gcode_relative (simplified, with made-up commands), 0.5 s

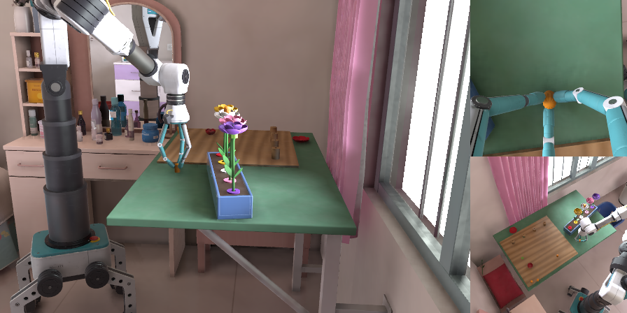R 357 -419 807, 0 0 -100, -44 90 0, 13, tips 0 -11 199, 12 7 199, -11 7 199. Base. Camera 22 -1792 1253, 35 89 -28, 93 -36 2

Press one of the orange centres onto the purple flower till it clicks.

G91 G1 X0.9 Y-1.0 Z-0.4 A0.0 B0.0 C0.0 S0.0
